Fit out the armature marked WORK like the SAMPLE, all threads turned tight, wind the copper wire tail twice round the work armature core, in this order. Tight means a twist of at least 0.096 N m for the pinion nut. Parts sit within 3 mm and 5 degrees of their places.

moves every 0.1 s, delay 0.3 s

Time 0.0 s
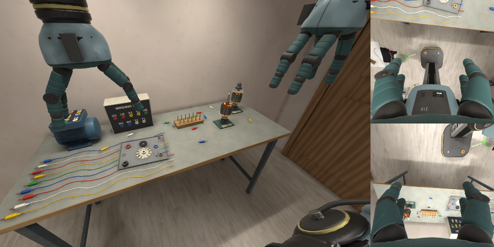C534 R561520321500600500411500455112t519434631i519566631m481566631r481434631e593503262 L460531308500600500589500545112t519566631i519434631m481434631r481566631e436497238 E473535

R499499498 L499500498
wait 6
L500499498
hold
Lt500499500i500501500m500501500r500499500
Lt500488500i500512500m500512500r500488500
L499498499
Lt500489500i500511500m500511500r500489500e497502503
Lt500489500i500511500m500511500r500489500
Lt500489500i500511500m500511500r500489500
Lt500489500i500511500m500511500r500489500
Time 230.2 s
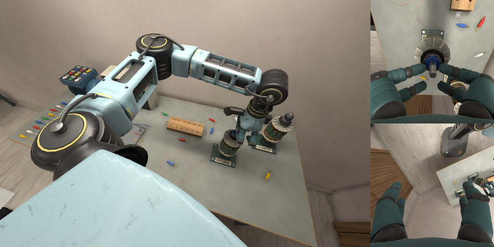C554 R609513208500600500426500567112t519434631i519566631m481566631r481434631e565495157 L552608316501600500525499597019t519518609i519482609m481483609r481517609e479547340 E542554

L481474505499497500500t500508501i500492501m500491501r500509501
L469479509500495500500
L454491513500493500500t500504501e456493507
L441503517500491501500e443500506
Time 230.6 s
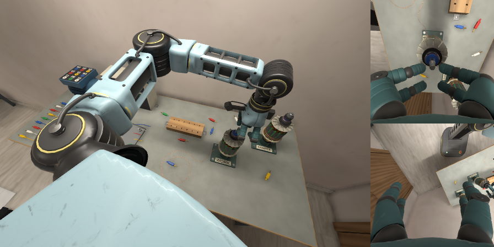C554 R609513208500600500426500567112t519434631i519566631m481566631r481434631e565495157 L551602317501600500524499597021t519519609i519481609m481482609r481518609e478545340 E542554

L431514520499490501500e431506502
L425520521499489501500
L422523521500488501500
L421524521500488501500
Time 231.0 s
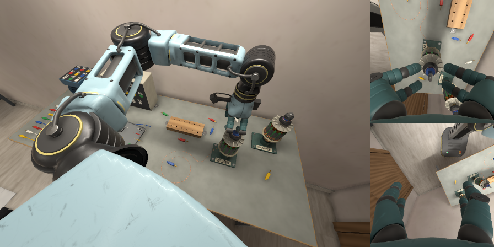C554 R609513208500600500426499567112t519434631i519566631m481566631r481434631e565495157 L534597322501600501515499599035t519526611i519475610m481474610r481526610e457543343 E542554

L422524522500488501500i500499500
L422525522500488501500
L422524521500488501500
L421525519500488502500
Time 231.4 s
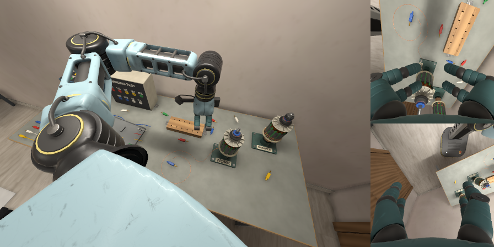C554 R609513208500600500426500567112t519434631i519566631m481566631r481434631e565495157 L508606330502600500501500600035t519526611i519475610m481474610r481526610e427548335 E542554

L421524516500488502500e447505437
L421524513500488502500
L420524509500488501500
L419524505500488501500
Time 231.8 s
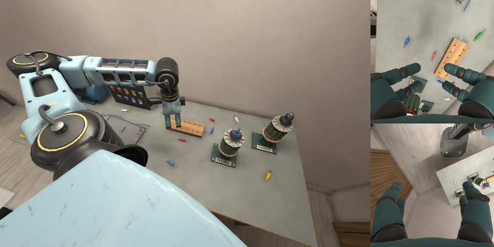C554 R609513208500600500426500567112t519434631i519566631m481566631r481434631e565495157 L484613336502600500488500599036t519526611i519474610m481474610r481526610e409551321 E542554

L418524502501488501500e478494436
L419524500501488501500e485497442
L419525499500488501500e491497450
L418525499500488501500e495497458
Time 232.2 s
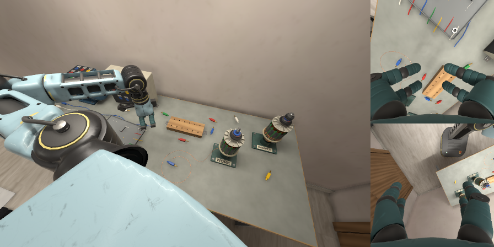C554 R609513208500600500426500567112t519434631i519566631m481566631r481434631e566495158 L453623341501600499472501596036t519526611i519474610m481474610r481526610e393550292 E542554

L418524499500488502500
L418524499500488502500e499490480
L420525499500488502500e500486492
L424525499500489501500e501488504
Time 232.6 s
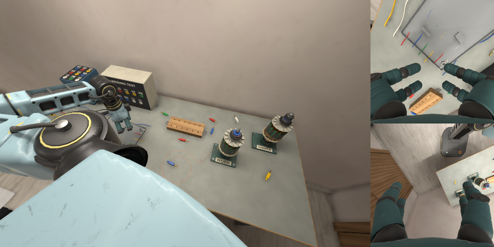C554 R609513208500600500426500567112t519434631i519566631m481566631r481434631e566495158 L425632341502600500458501591036t519526611i519474610m481474610r481526610e391549277 E542554

Re500502501 L433526499501490501500
L444526499501492502500
L459524500501494502500
Re501500499 L472522499e500514507
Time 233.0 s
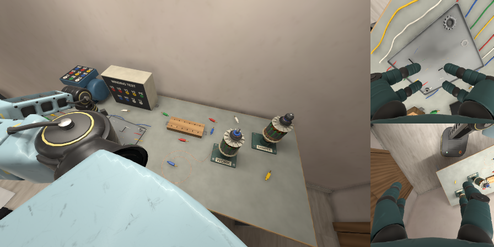C554 R609512208500600500426500567112t519434631i519566631m481566631r481434631e566495158 L398640341502600499446502584036t519526611i519474610m481474610r481526610e391545276 E542554

L485517499500498501500
L494512499
L499507500
hold
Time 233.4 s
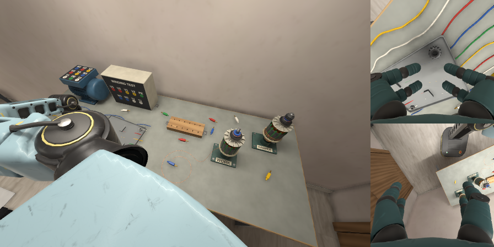C554 R609513208500600500426500567112t519434631i519566631m481566631r481434631e566495158 L385648341501600500441501580036t519526611i519474610m481474610r481526610e391549279 E542554

hold
hold
L500499499
hold
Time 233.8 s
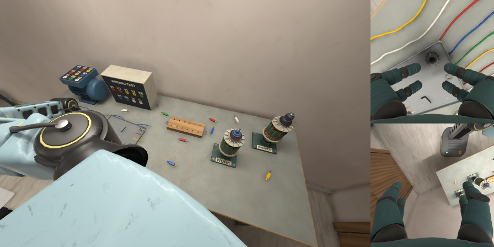C554 R609513208500600500426500567112t519434631i519566631m481566631r481434631e566495158 L383651341501600500440501580036t519526611i519474610m481474610r481526610e391551280 E542554

L501499499
L502499499
hold
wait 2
L500505500
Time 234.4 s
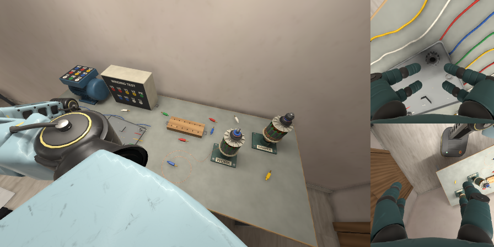C554 R609513208500600500426500567112t519434631i519566631m481566631r481434631e566495158 L383651340500600500440501580036t519526611i519474610m481474610r481526610e391551280 E542554

L500510500
L500514500
L500514500
L500512500
L501510500
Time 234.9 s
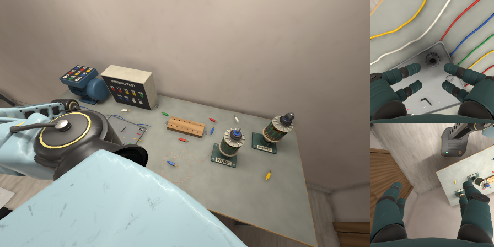C554 R609513208500600500426500567112t519434631i519566631m481566631r481434631e566495158 L383654340501600500440501580036t519526611i519474610m481474610r481526610e391552281 E542554

hold
hold
hold
Lt500496499i500505499m500505499r500495499
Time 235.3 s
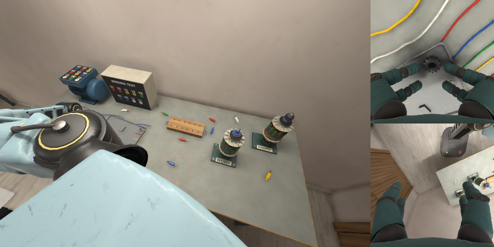C554 R609513208500600500426500567112t519434631i519566631m481566631r481434631e566495158 L383658340501600500440501580036t519526611i519474610m481474610r481526610e392554283 E542554

Lt500490499i500511499m500511499r500489499
hold
Lt500494499i500506499m500506499r500494499
Lt500499499i500500499m500505499r500494499
Lt500498498i500502498m500502498r500498498
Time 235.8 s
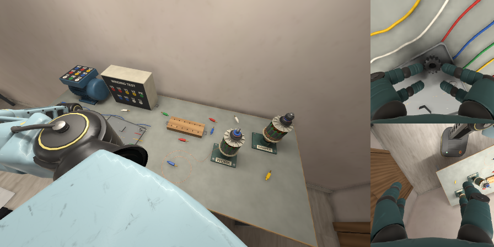C554 R609513208500600500426500567112t519434631i519566631m481566631r481434631e566495158 L383658340500600500440501580021t519518610i519482609m481482610r481518610e392554283 E542554

Lt500496498i500505497m500504497r500496497
L500500500i500506497m500504497
hold
hold
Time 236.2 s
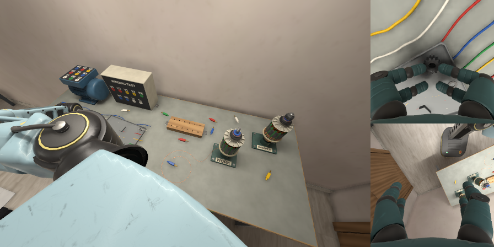C554 R609513208500600500426500567112t519434631i519566631m481566631r481434631e566495158 L383658340500600500440501580017t519516608i519483608m481486608r481514608e391554283 E542554

L500498500r500499500
L501496500m500500501
L503489500
L506482499e499491490
